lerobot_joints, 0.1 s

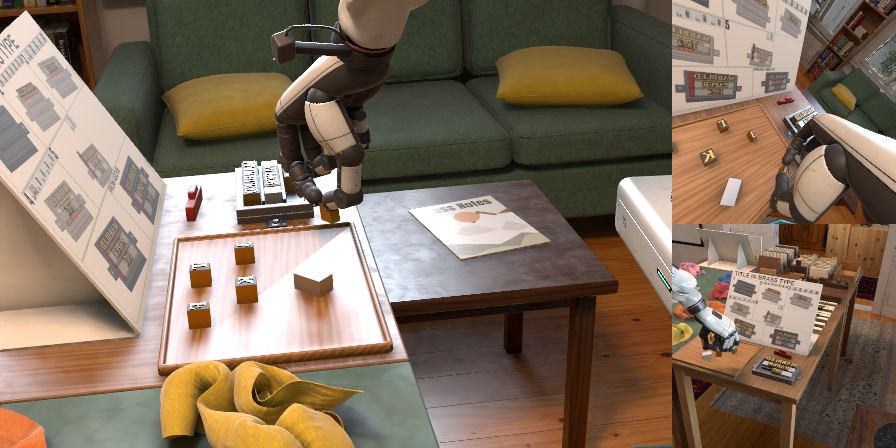R joints -13 7 121 -54 56 81, 550 30 67, -7 11 -99, 55 -83 -13, 6, tips 25 47 155, 25 85 157, 9 63 89, -14 60 80, -31 59 73. Torso joints 431. Camera 503 997 474, 4 -91 -40, -100 -2 -5
{"j1.pos": -13.5, "j2.pos": 7.0, "j3.pos": 121.3, "j4.pos": -53.7, "j5.pos": 55.7, "j6.pos": 80.9, "grip.pos": 4, "thumb_x.pos": 24.6, "thumb_y.pos": 47.1, "thumb_z.pos": 154.6, "index_x.pos": 25.2, "index_y.pos": 84.8, "index_z.pos": 156.5, "middle_x.pos": 9.2, "middle_y.pos": 63.0, "middle_z.pos": 89.0, "ring_x.pos": -14.0, "ring_y.pos": 59.8, "ring_z.pos": 79.8, "little_x.pos": -31.2, "little_y.pos": 59.2, "little_z.pos": 72.5, "t1.pos": 430.5}

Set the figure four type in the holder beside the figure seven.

{"j1.pos": -4.9, "j2.pos": 5.1, "j3.pos": 123.3, "j4.pos": -46.6, "j5.pos": 42.5, "j6.pos": 63.1, "grip.pos": 0, "thumb_x.pos": 25.5, "thumb_y.pos": 54.9, "thumb_z.pos": 151.3, "index_x.pos": 26.5, "index_y.pos": 77.8, "index_z.pos": 153.4, "middle_x.pos": 9.2, "middle_y.pos": 63.5, "middle_z.pos": 89.1, "ring_x.pos": -15.1, "ring_y.pos": 61.6, "ring_z.pos": 78.9, "little_x.pos": -30.6, "little_y.pos": 59.2, "little_z.pos": 72.4, "t1.pos": 430.5}
